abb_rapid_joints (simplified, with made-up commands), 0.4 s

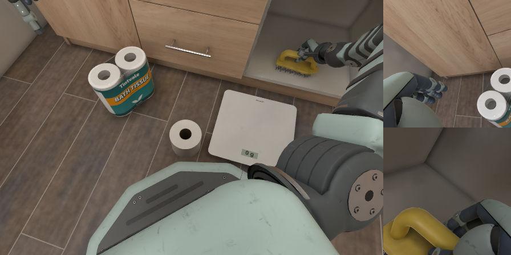R joints 127 64 -27 76 -23 9 -15, 427 -657 153, 30 9 -95, 69 -70 15, 8, tips 12 27 104, 17 51 105, 3 44 105, -11 43 102. L joints 155 11 46 91 43 -33 -3, 524 52 523, -8 -16 -98, -100 3 7, 81, tips 13 10 103, 18 -89 104, 3 -89 105, -11 -90 102. Torso joints 53. Camera 106 -30 764, 37 -20 -91, -47 -88 0
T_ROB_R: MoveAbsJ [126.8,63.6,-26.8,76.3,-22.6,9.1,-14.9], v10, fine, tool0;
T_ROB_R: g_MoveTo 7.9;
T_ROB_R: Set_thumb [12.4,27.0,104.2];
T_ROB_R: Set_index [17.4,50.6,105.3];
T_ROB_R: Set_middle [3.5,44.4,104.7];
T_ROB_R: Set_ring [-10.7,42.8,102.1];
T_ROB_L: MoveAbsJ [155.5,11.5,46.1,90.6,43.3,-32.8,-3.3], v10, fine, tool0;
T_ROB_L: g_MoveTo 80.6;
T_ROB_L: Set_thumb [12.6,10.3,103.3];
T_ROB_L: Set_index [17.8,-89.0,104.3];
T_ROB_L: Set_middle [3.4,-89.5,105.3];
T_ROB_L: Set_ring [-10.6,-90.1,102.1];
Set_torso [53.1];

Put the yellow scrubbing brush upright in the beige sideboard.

T_ROB_R: MoveAbsJ [125.8,63.8,-25.8,75.9,-22.5,9.2,-15.0], v10, fine, tool0;
T_ROB_R: g_MoveTo 0.0;
T_ROB_R: Set_thumb [12.4,31.5,102.9];
T_ROB_R: Set_index [17.4,47.0,104.1];
T_ROB_R: Set_middle [3.5,44.2,104.6];
T_ROB_R: Set_ring [-9.6,40.6,101.1];
T_ROB_L: MoveAbsJ [155.5,11.4,46.1,90.6,43.3,-32.9,-3.4], v10, fine, tool0;
